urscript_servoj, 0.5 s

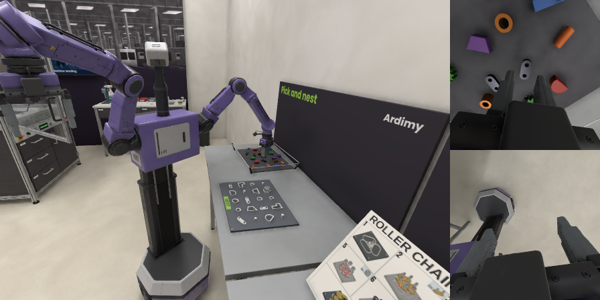R joints 157 -14 -72 77 78 -136 -11, 350 -472 1369, 0 0 -100, 0 -100 0, 94. L joints 158 32 -54 105 12 -42 -49, 281 613 941, 0 0 -100, 2 -100 0, 32. Torso joints 778. Base. Camera 996 -501 1515, -65 65 -39, 70 71 1
servoj([2.7460, -0.2467, -1.2505, 1.3461, 1.3651, -2.3731, -0.1856]) # right
rq_move(0) # right
servoj([2.7559, 0.5606, -0.9387, 1.8412, 0.2094, -0.7397, -0.8495]) # left
rq_move(168) # left
set_torso([0.778])
set_base([0.000, 0.000, 0.0000])

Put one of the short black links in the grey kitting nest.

servoj([2.7460, -0.2456, -1.2513, 1.3462, 1.3644, -2.3725, -0.1874]) # right
servoj([2.6812, 0.6438, -0.8937, 1.8217, 0.1787, -0.6407, -0.8740]) # left
set_base([0.000, 0.000, -0.0002])
